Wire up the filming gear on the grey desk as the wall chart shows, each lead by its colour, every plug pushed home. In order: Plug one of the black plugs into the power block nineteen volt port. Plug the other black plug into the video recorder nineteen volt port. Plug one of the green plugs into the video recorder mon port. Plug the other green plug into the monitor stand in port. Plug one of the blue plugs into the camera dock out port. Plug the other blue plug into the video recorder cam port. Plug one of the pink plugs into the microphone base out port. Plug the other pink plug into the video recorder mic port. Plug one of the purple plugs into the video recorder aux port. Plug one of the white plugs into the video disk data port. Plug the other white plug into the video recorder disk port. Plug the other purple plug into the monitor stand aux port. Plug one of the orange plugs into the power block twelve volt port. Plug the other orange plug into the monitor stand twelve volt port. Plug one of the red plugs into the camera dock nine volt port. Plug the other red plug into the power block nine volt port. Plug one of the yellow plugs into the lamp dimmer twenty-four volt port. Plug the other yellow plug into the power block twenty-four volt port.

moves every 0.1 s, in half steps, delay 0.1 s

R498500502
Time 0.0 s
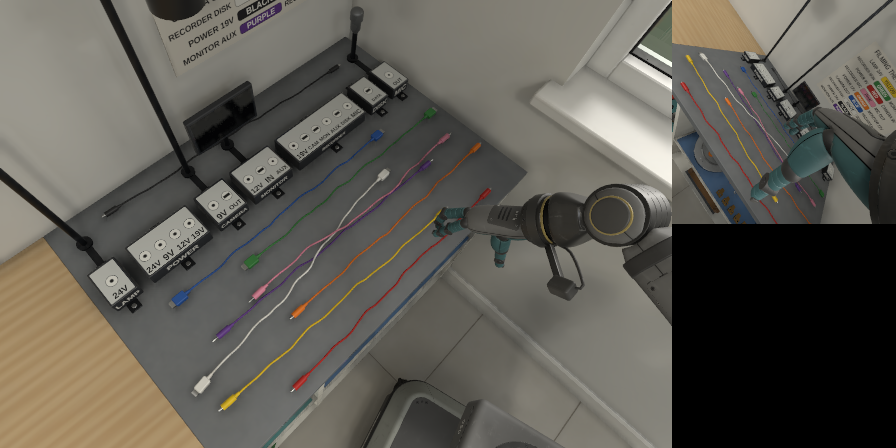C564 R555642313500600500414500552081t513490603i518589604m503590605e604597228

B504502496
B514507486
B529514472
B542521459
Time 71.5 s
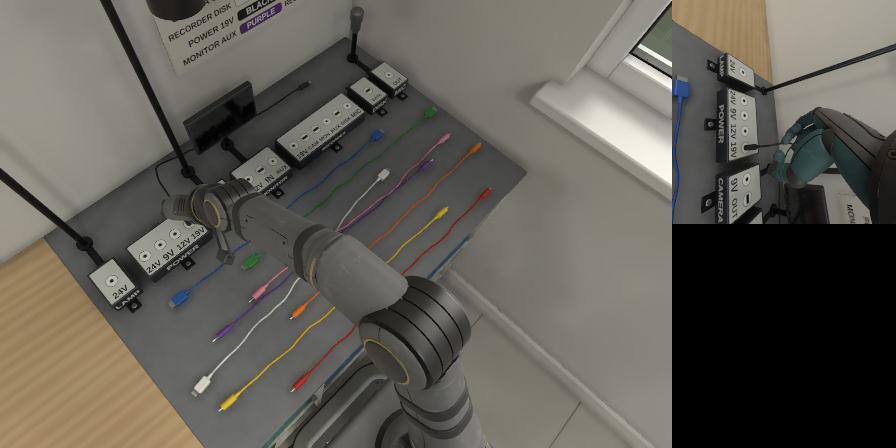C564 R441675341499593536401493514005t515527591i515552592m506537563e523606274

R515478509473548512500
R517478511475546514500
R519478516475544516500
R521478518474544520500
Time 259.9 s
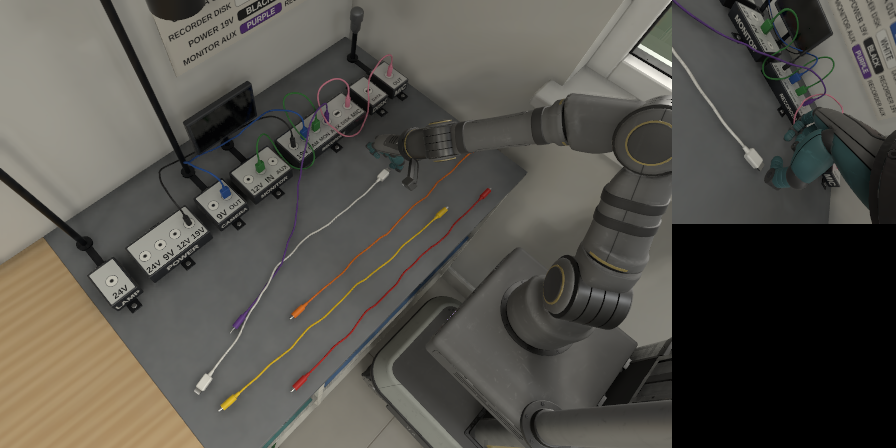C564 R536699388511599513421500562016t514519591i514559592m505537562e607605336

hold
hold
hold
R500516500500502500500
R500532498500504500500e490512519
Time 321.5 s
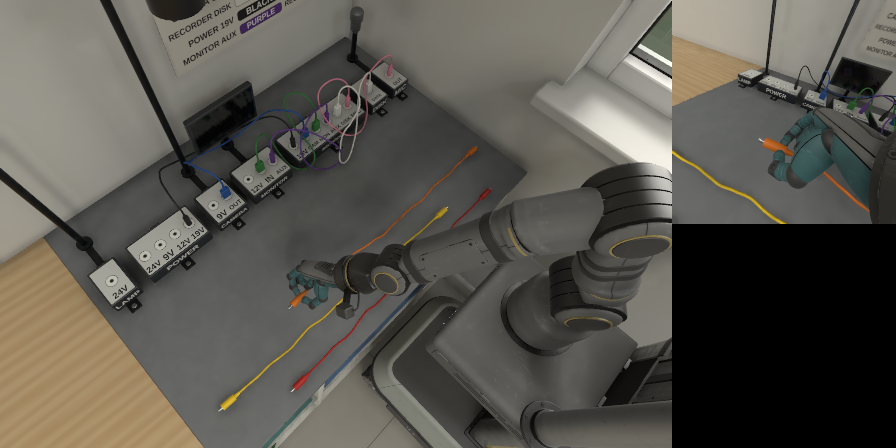C564 R491693307463585463430500571003t515527590i515548592m505538554e584599305

hold
B500503500
B500512500
B500525500
B500540500
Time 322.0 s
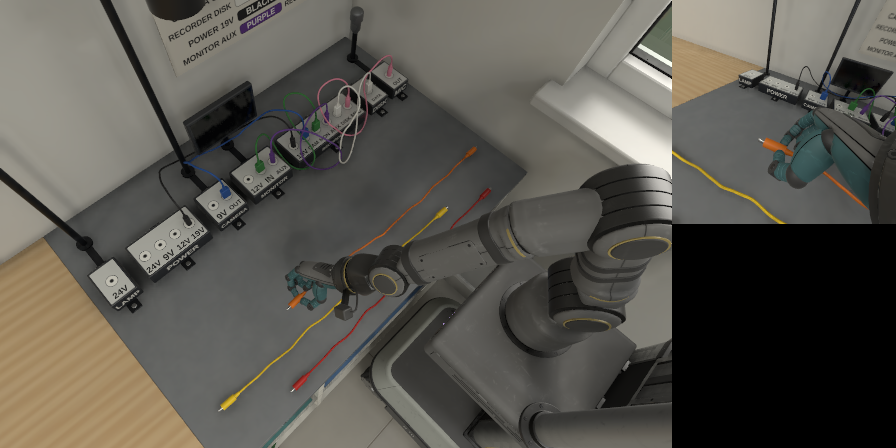C564 R489693306463585463430500571003t515527590i515548592m505538554e583599304

B500551500
B500560500
B500566501
B500569501
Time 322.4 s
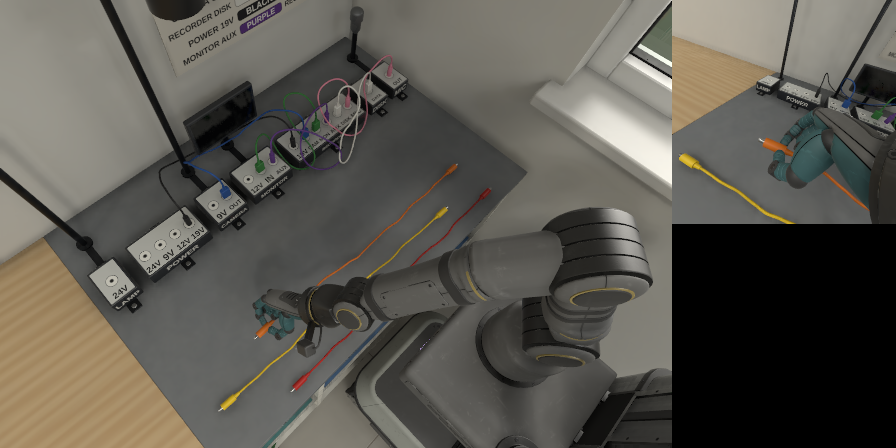C564 R474693291463585463430500571003t515527590i515548592m505538554e569599291

B501568500
B501564500
B500557500
B500546500
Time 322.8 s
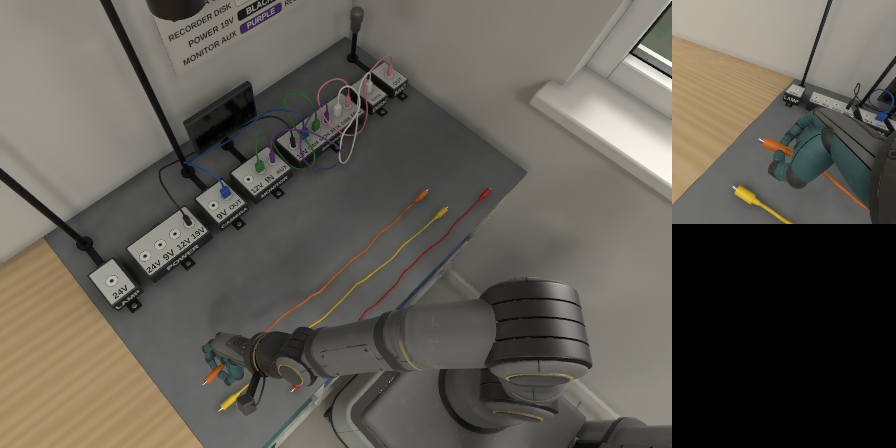C564 R454693273463585463430500571003t515527590i515548592m505538554e550599273

B500534500
B500520500
hold
hold
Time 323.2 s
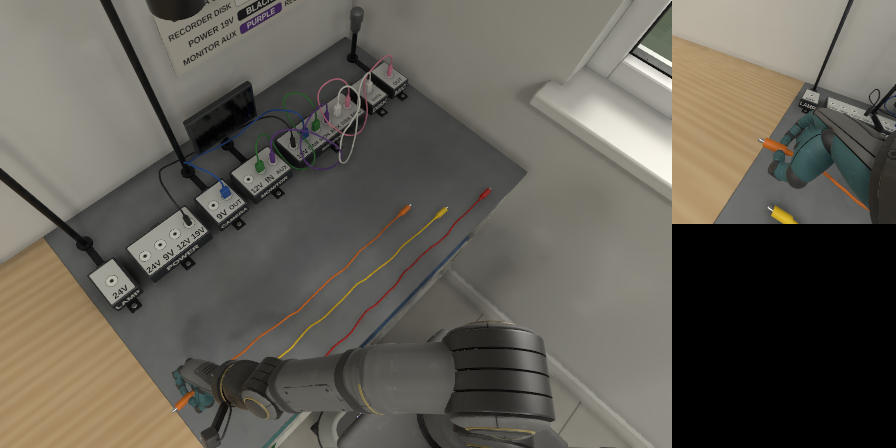C564 R446693264463585463430500571003t515527590i515548592m505538554e540599263

hold
hold
hold
hold
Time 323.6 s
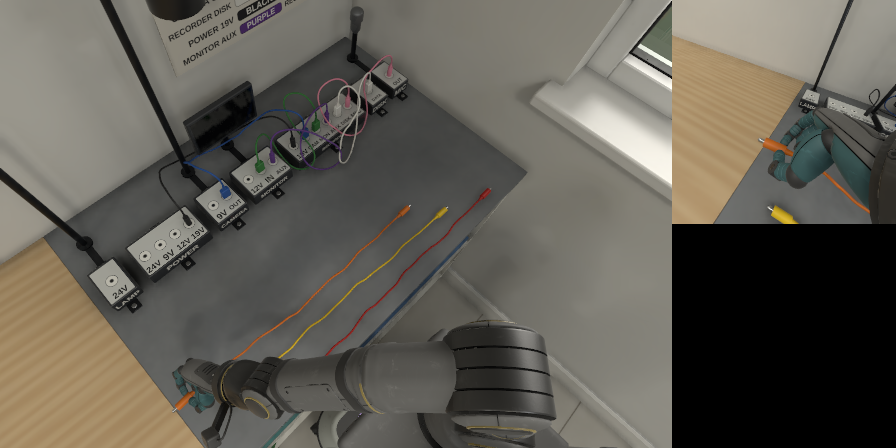C564 R446693264463585463430500571003t515527590i515548592m505538554e539599262

hold
R499484510502498500500t501506497i501494497
R496466520506496500500t502513493i503488492m500499501
R493448538514492501500t503521487i504481486
R490438553524486502500t503523485i505480484m500500499
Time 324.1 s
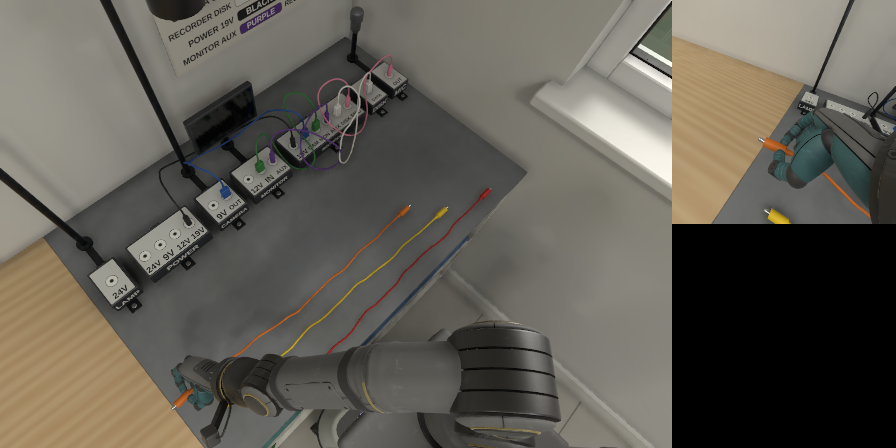C564 R446691266463586464429499570002t515528590i515547591m505537555e540599262

R485440567534480501500i505479484
R482448575540476501500
R484462575544474501500
R484474571546472502500i505479483m500500499
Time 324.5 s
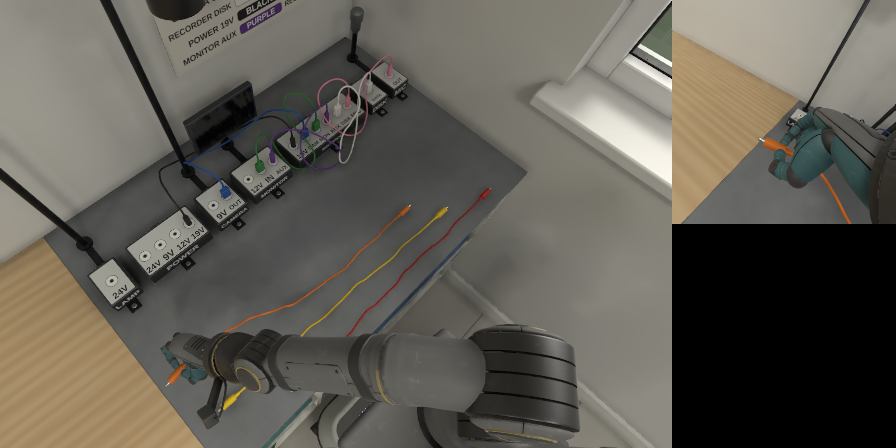C564 R444682275466591475422488562001t515529590i515547592m505538554e544598261

R487482567548472502500
R487490561548474500500
R488492555548474500500
R490496551548474498500
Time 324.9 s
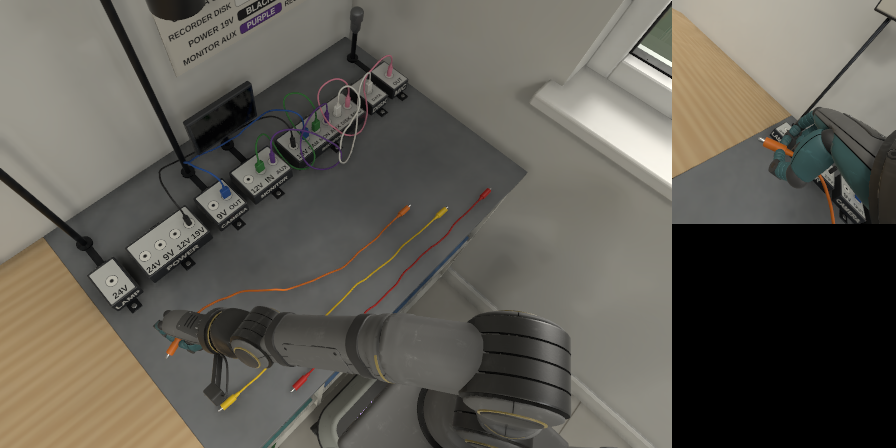C564 R442680286468595494415474545001t515529590i515547592m506538553e543598264

R490498549548474498500
R490498547548474498500
R490500545548474498500
R490500545548474498500
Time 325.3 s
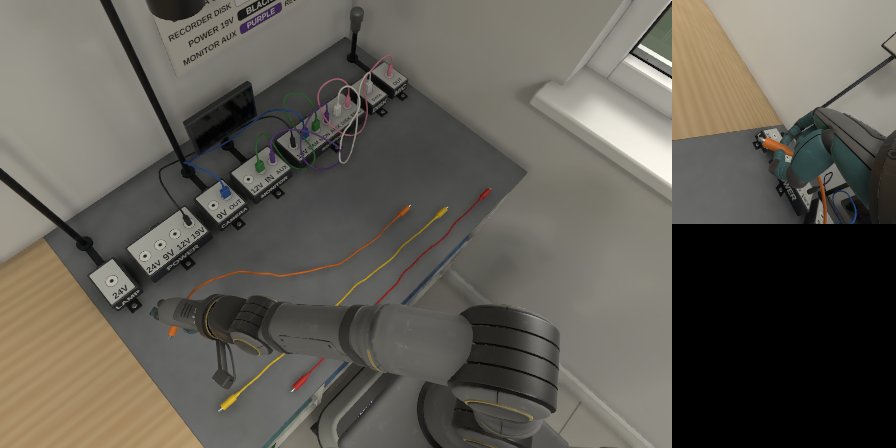C564 R440679294469594514409467525001t515529590i515547592m506538553e541599266

R492500546550476496500
R492500546548476496500
R490500545548476496500
R490500547549476494500
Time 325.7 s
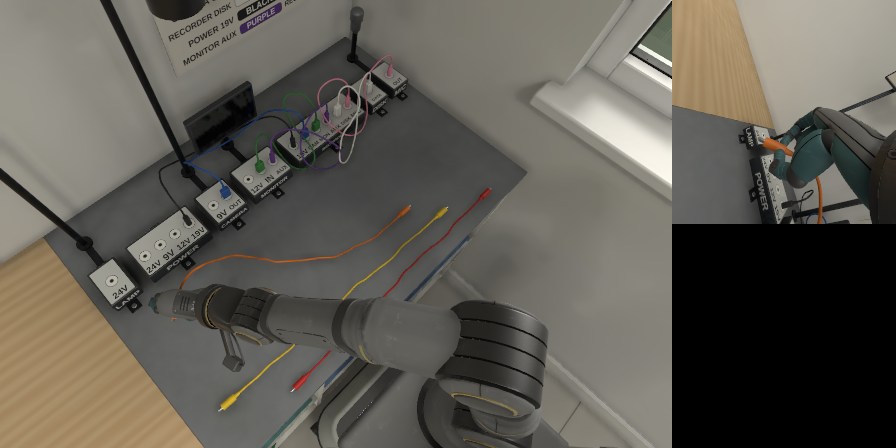C564 R439679301468589533406465504001t515529590i515547592m506538553e539600267

R490500549549474494500
R490502551549474492500
R490500553549474492500
R489502557549476492500
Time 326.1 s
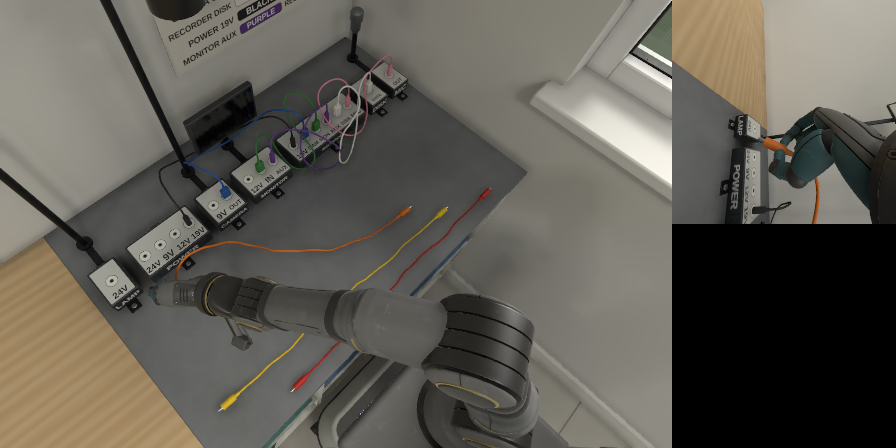C564 R437679309466579550406470483001t515529590i515547592m506538553e537601269

R489502563549476492500
R488502571547474490500
R485504585547474490500
R480510599545474488500
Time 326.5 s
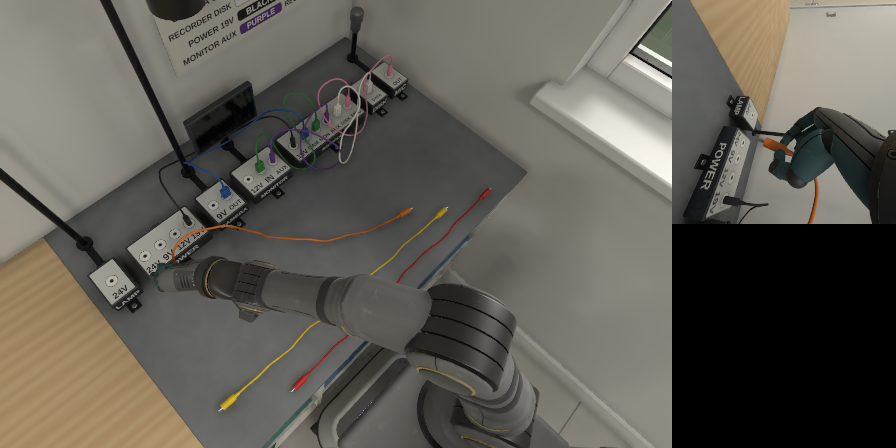C564 R436679319462567564408482465001t515529590i515547592m506538553e534603272

R471524612541478489500
R465540616533482491500
R464556601523488494500
R468564580
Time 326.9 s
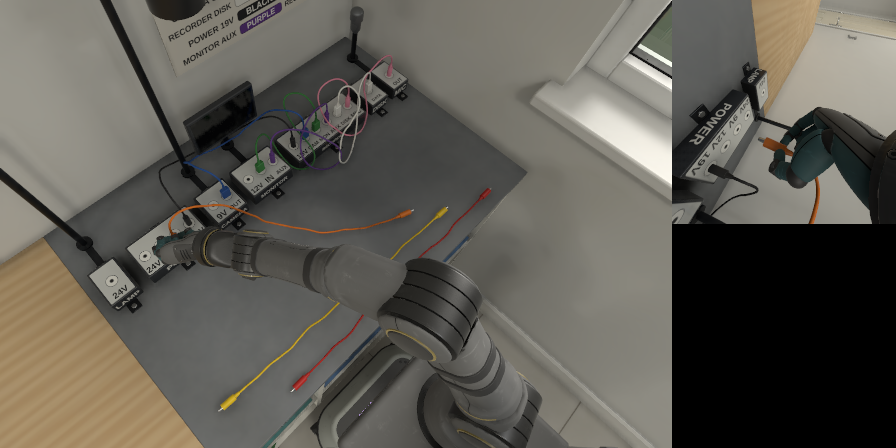C564 R431682335458555572412496452001t515529590i515547592m506538553e528608280

R474560550
R480548530
R489532515
R493516508
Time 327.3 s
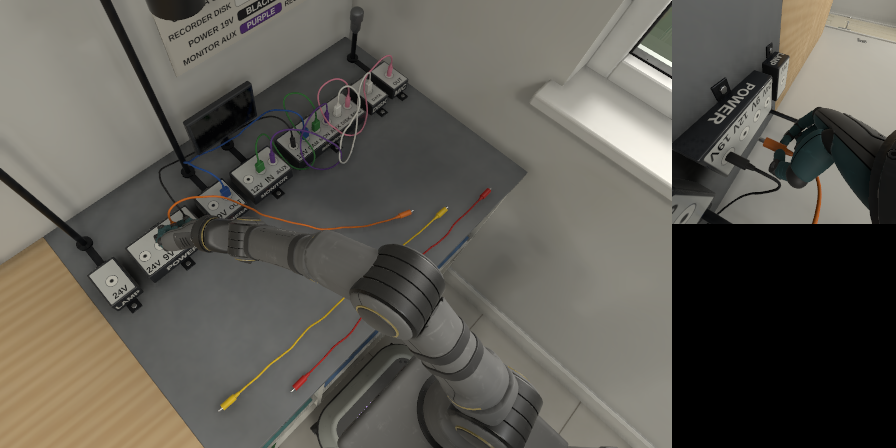C564 R427691343457553573413499450001t515529590i515547592m506538553e522617287

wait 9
R500498500
hold
hold
R488512505504500502500
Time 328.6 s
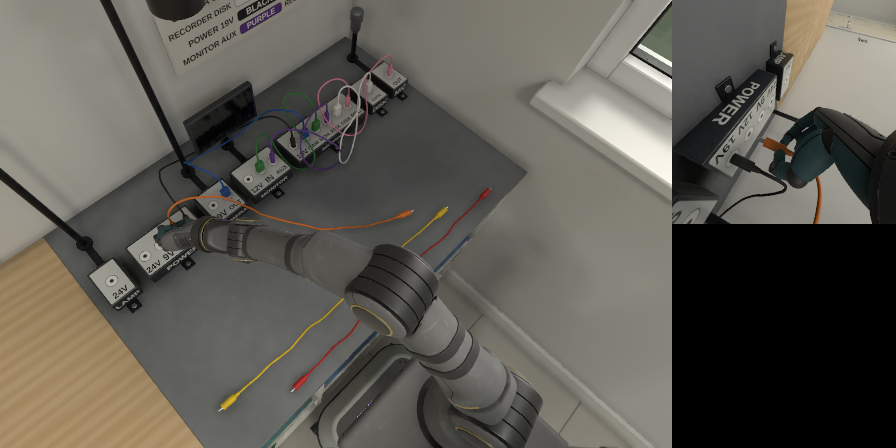C564 R426693344457553573413498450001t515529590i515547592m506538553e521619288

R475524510506500504500
R473530512506500506500
R479528510
R490518505
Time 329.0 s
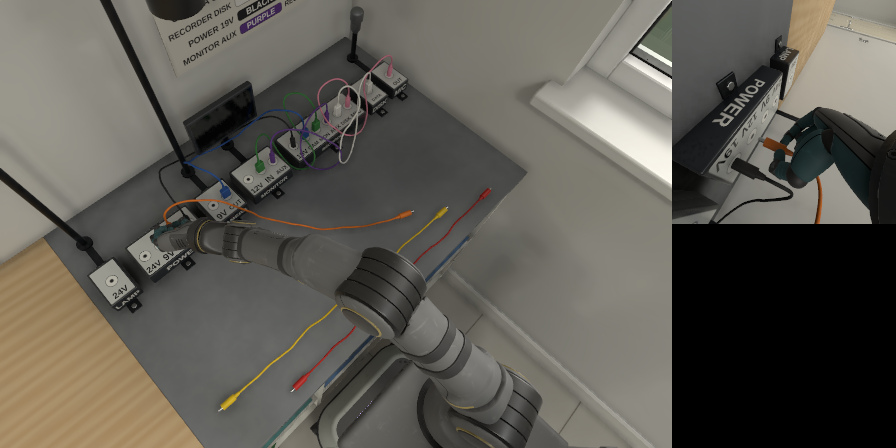C564 R423696345456550574413498450001t515529590i515547592m506538553e518622289

R498512502
R508506499
R514504497
R510502497
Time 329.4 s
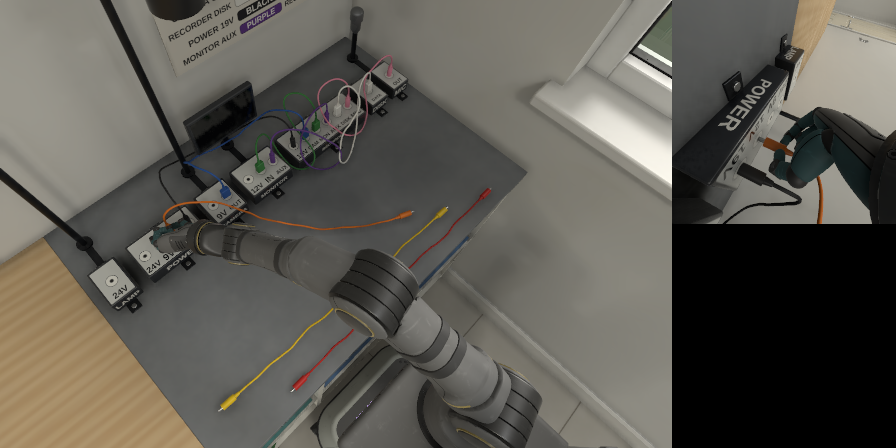C564 R423697345456549575413497450001t515529590i515547592m506538553e516625289

R502504500t504521486i505480484
R498508504i505479483
R496512504t504522485i505479482
R498510504
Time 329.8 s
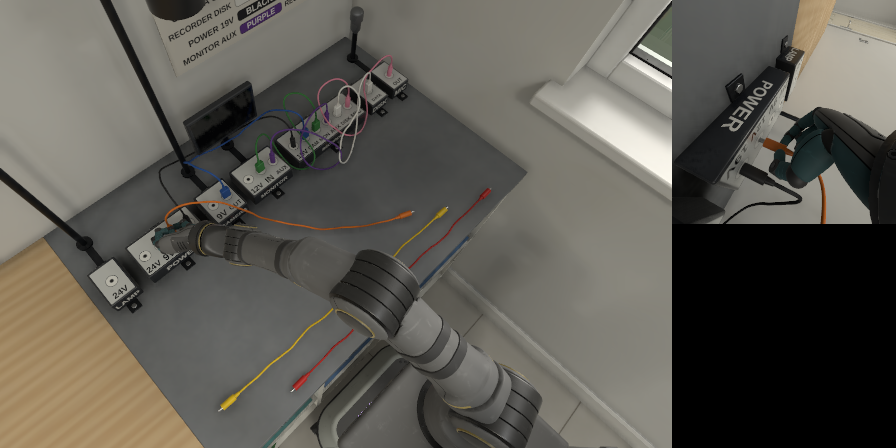C564 R423698345455549575413497450001t515529590i515547592m506538553e516624289

hold
R500508502500500498500
hold
hold
hold
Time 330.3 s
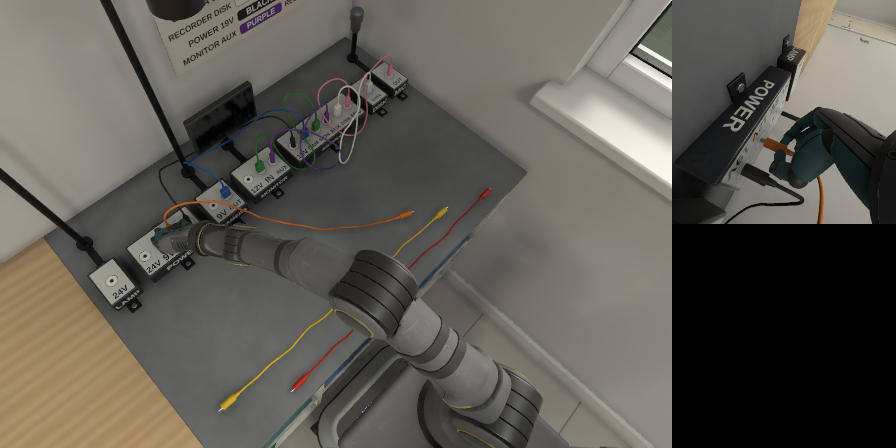C564 R423698345456549575413498450001t514529590i515547592m506538553e516625289

R502512502
R502520502
R502524504
R502526504
R504524504
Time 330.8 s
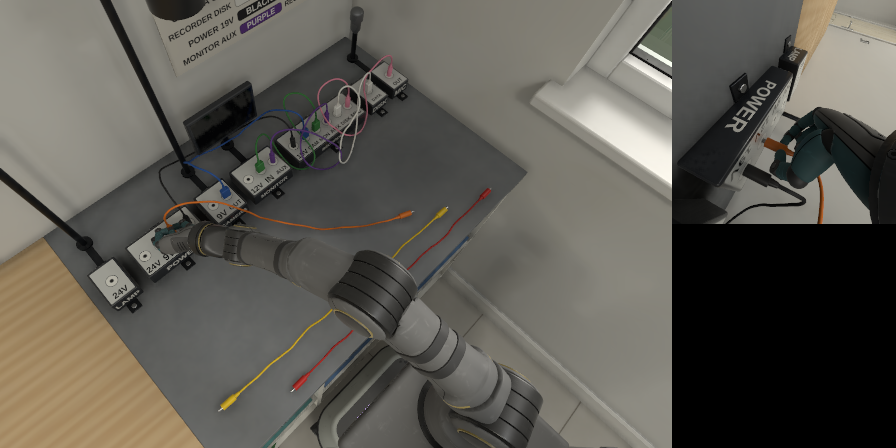C564 R423699345455549575413498450001t513529590i515547592m506538553e515626289

hold
R502516502
hold
hold
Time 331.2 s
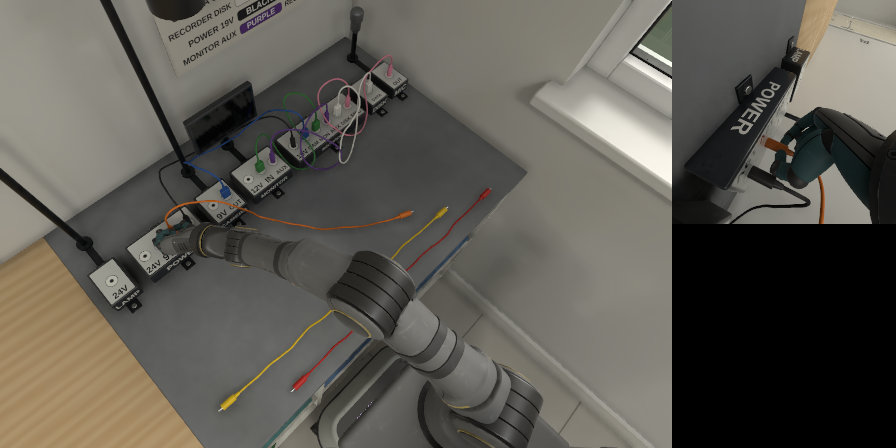C564 R423700346455549575413497450001t513529590i515547592m506538553e515626289

hold
R500506502t503512494i503488492
R500498500t501500500i500499500
R500492500t500499500i500501500
R500488502t500498500i500502500
R500480502t500498500i500502500
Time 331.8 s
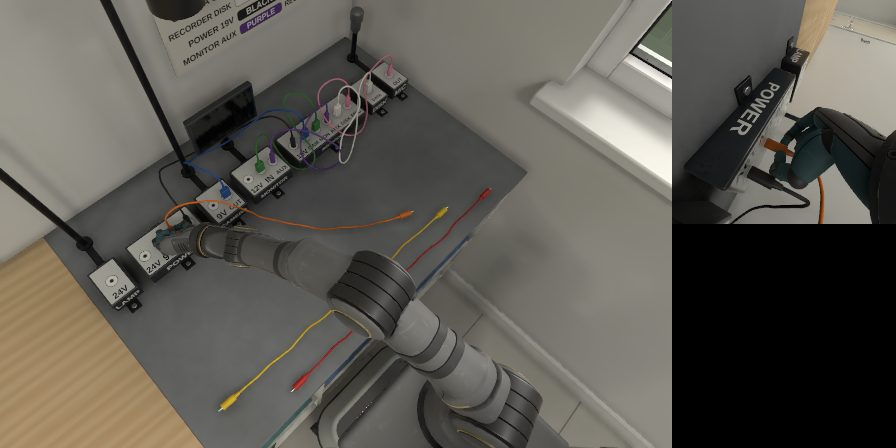C564 R423700345456550575413498450003t513527590i515548592m506538553e515626289

R500474502t500498500i500502500
R502478502i500502500
R502486502i499503500m500499502
Rt501501500i500502500m500500505
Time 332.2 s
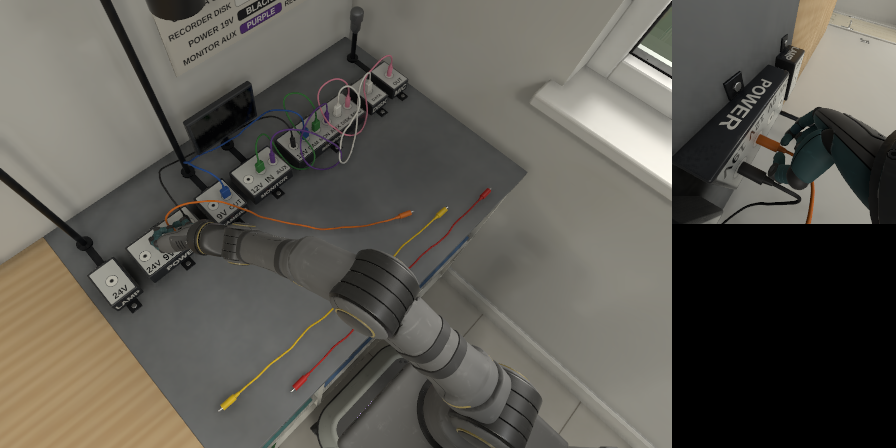C564 R423697345456549575413498450006t513525590i515551592m506538553e516624289

Rm500500505
R500498500m500500505
Rm500500505
Rt500501500
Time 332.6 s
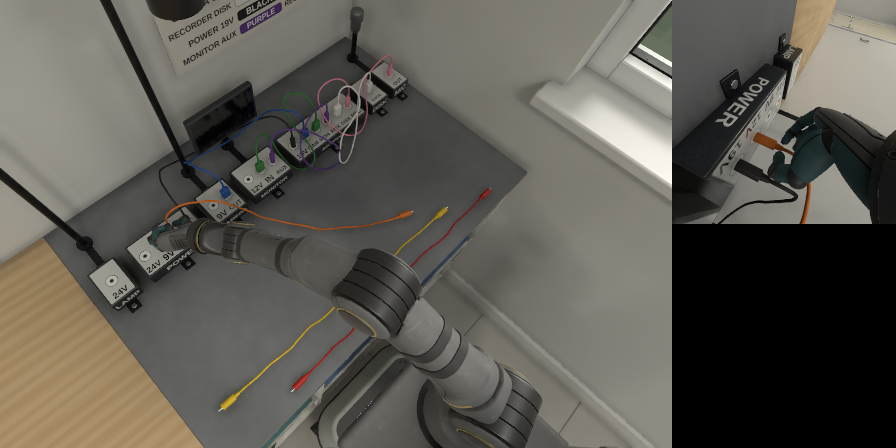C564 R423696346456550575413498450006t514526590i515552592m506537558e517624289

Rm500500503
hold
hold
R509488489t500495500i499504499
R518476475
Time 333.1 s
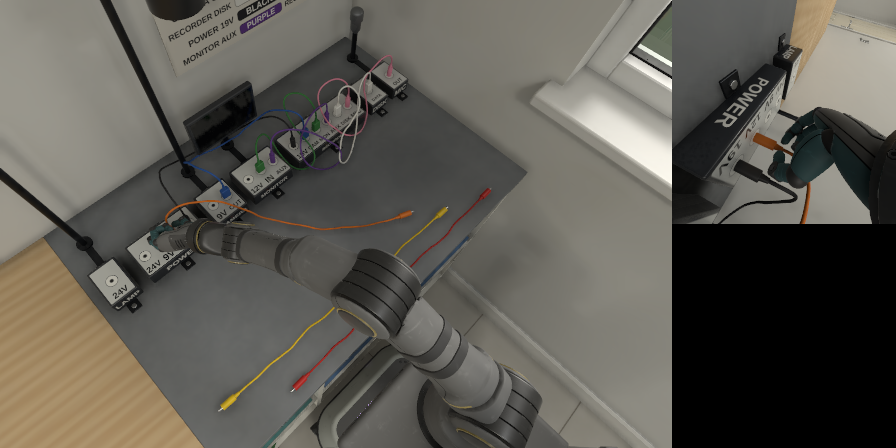C564 R423696345456550575413498450005t514527590i515552592m506537562e517624289

R530456456t500496500
R538438445
R547416434
R558400432496504500500
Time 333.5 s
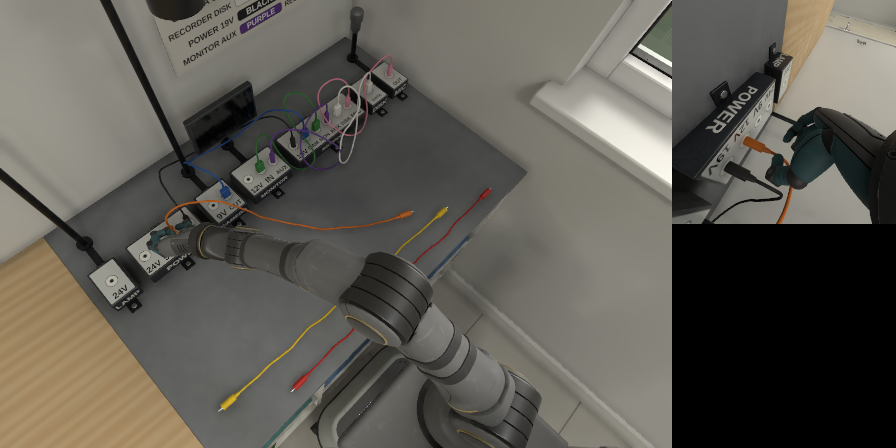C564 R426691340456549575413498450012t514522590i514556591m506537562e520618285

R579400444488510497500
R599412464480520494500
R617438489473530492500
R626466510469536492500
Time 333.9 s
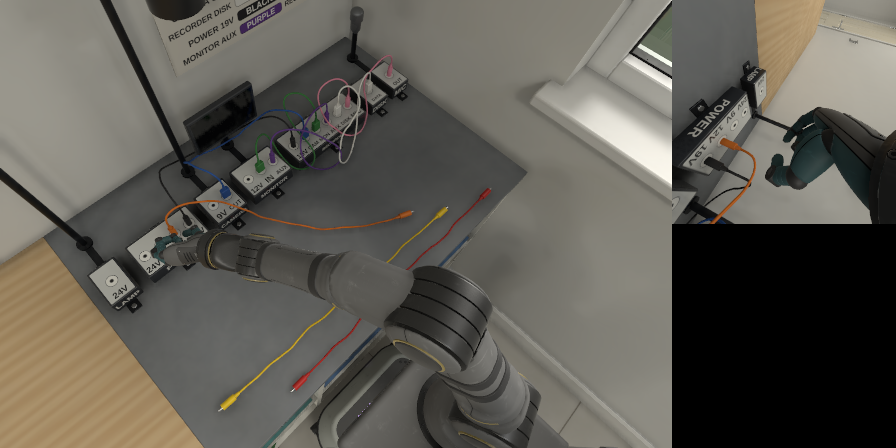C564 R436677331459553574411496454012t514522590i514556591m506537562e532605276

R622488526467540491500
R614502533467542491500
R602508534469544492500
R594510533469544492500
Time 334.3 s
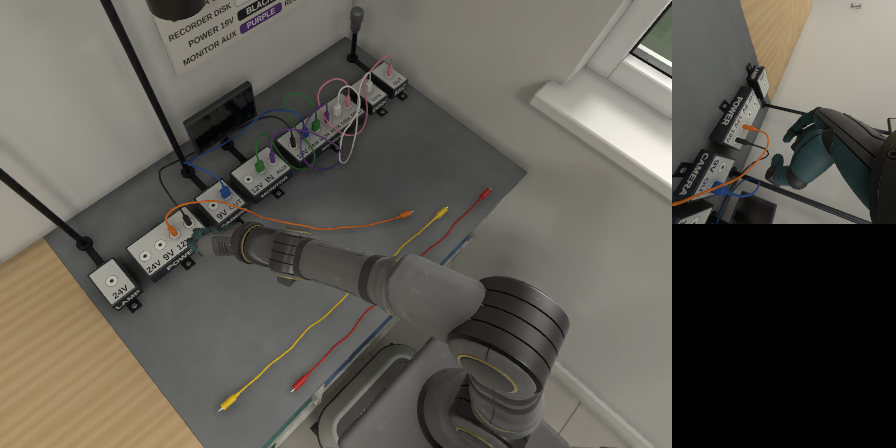C564 R455674333475566571404494472012t514522590i514556591m506537562e544599272

R586510533471546492500
R582508533471546492500
R578508530473546492500e530494502
R576508530473546492500e526496502
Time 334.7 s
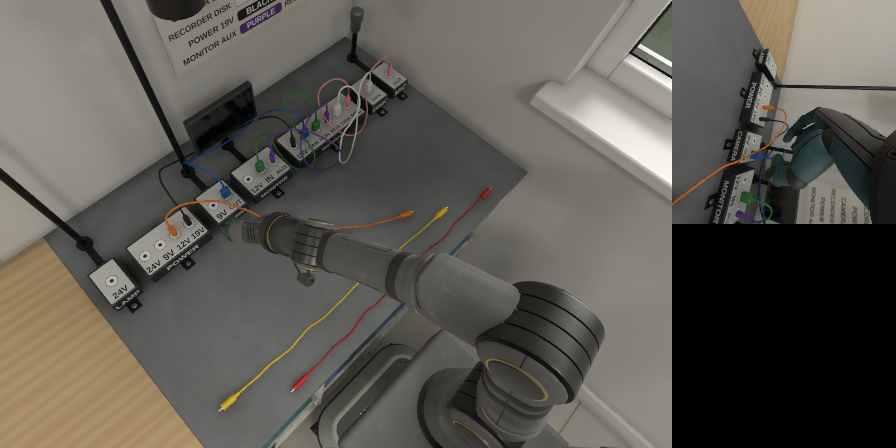C564 R469676337493577563400495496012t514522590i514556591m506537562e550597270

R574508530475548492500
R572508530476548494500
R572508528478550494500
R576508530478550496500
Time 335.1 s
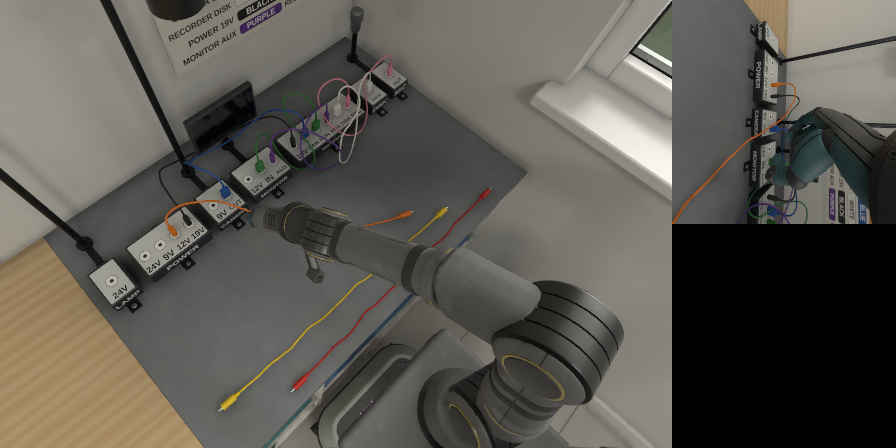C564 R481677341510585552402499520012t514522590i514556591m506537562e553596270

R578510530480550496500
R580510530482550499500
R584510533484552501500
R588512533486552503500
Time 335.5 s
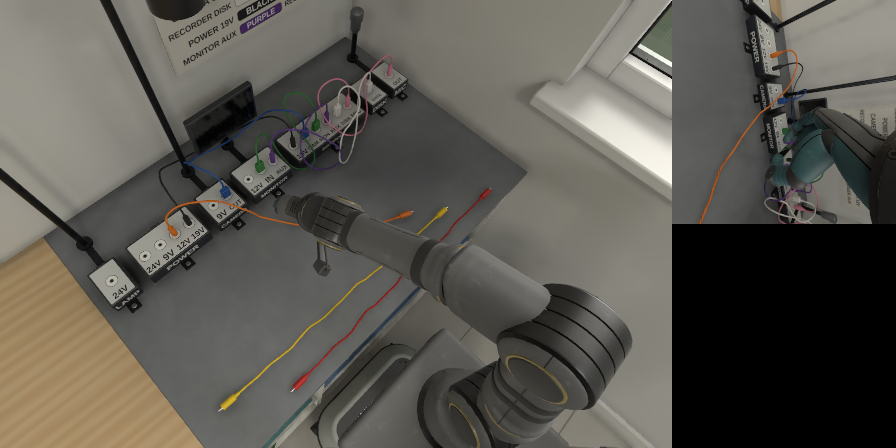C564 R493679345523590538411504544012t514522590i514556591m506537562e554596269

R595512536488552505500
R603514538489552507500
R615516541491552509500
R627516544493550513500
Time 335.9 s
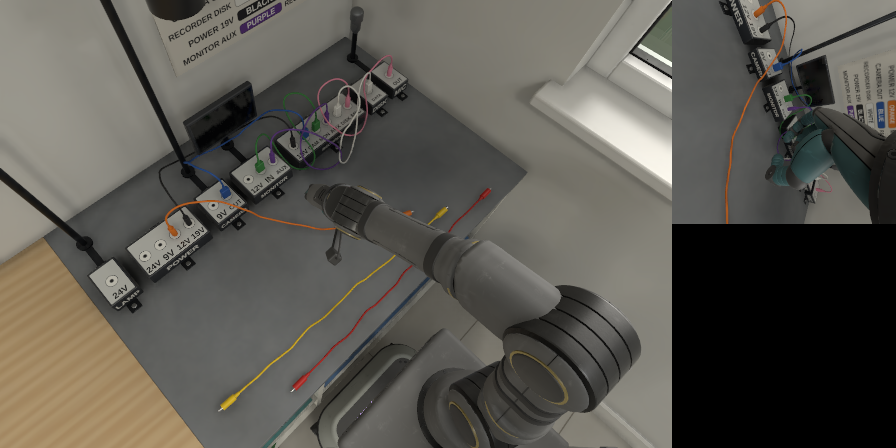C564 R507681349529592524425506566012t514522590i514556591m506537562e556596269

R637518547495546516500
R643522547497542516500
R643530547499534514500
R637542545499530514500
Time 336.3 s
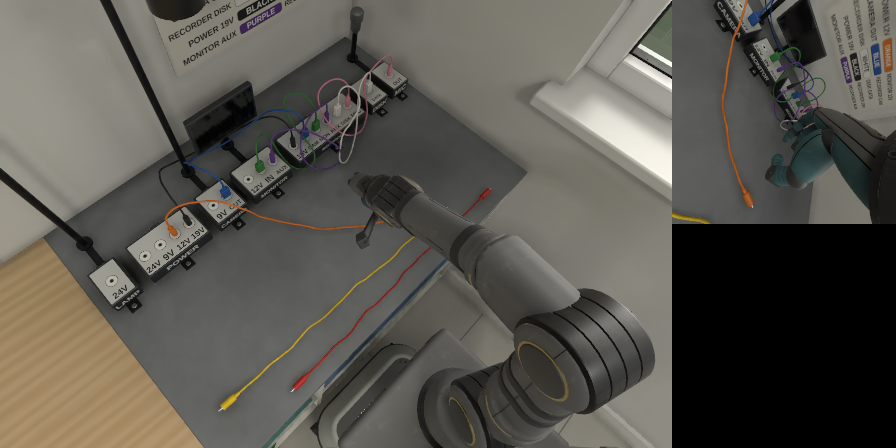C564 R526684355527595514444504583012t514522590i514556591m506537562e558596268

R611558537501520510500
R582568527501514508500
R549568516
R525558508
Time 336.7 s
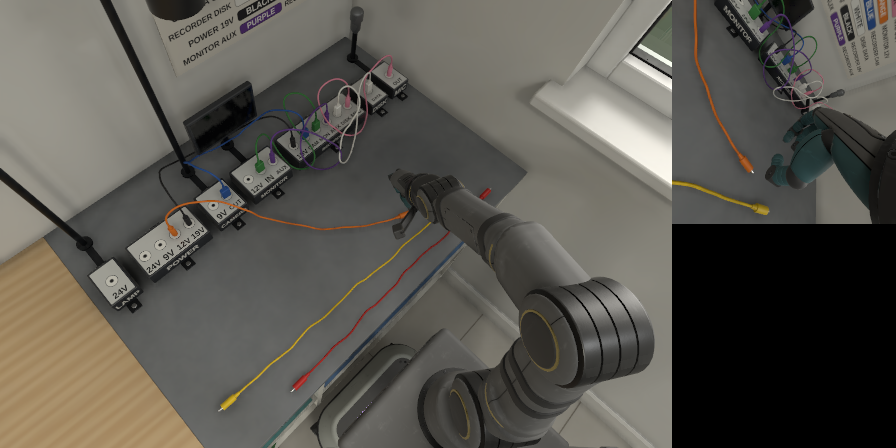C564 R544691361522597511455501589012t514522590i514556591m506537562e560597273

R512538503500502500500
hold
R502508500
hold
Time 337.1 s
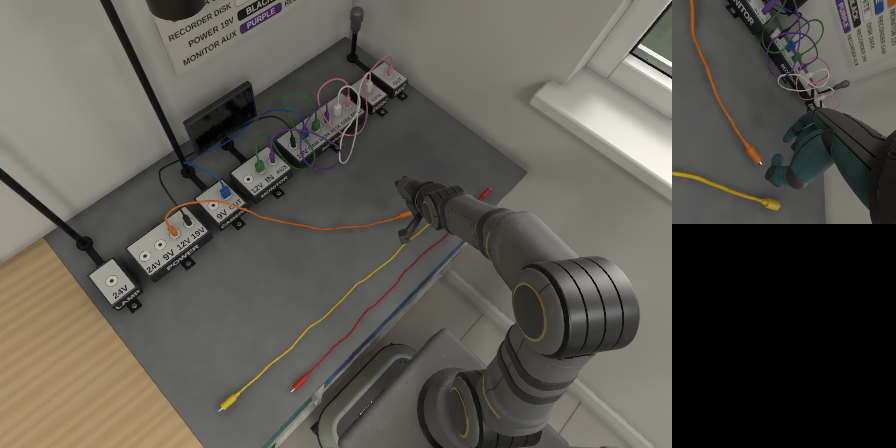C564 R547699361522597510456500590012t514522590i514556591m506537562e560598279

hold
hold
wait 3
R498500502
hold
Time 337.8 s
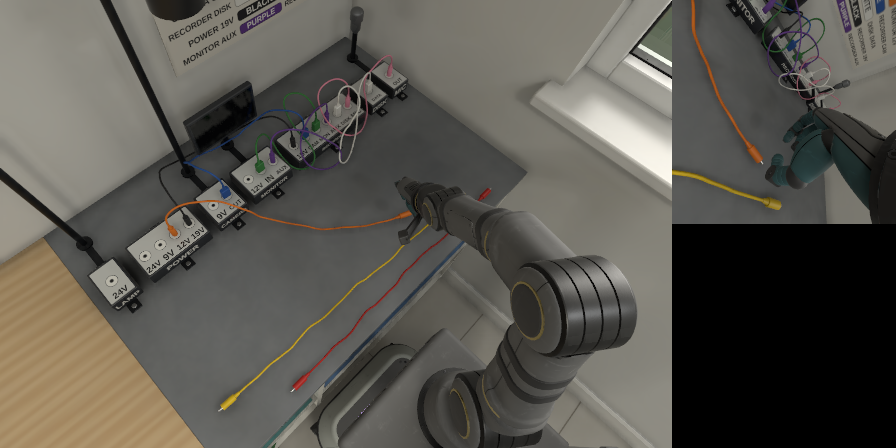C564 R547699361522597510456500590012t514522590i514556591m506537562e559598279

hold
hold
hold
R498516502500502500500
R496534502500506500500
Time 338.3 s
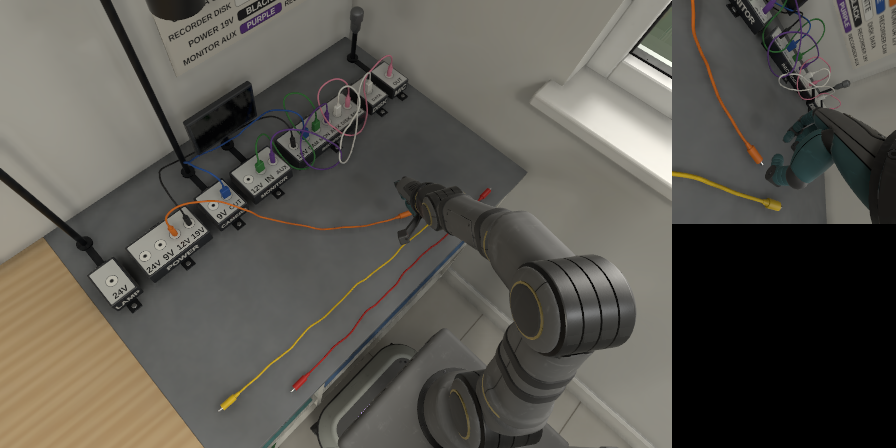C564 R547699361522597510456500590012t514522590i514556591m506537562e559598279

R494554502500510498500
R496566504500514498500
R498564504502512496500
R500556504
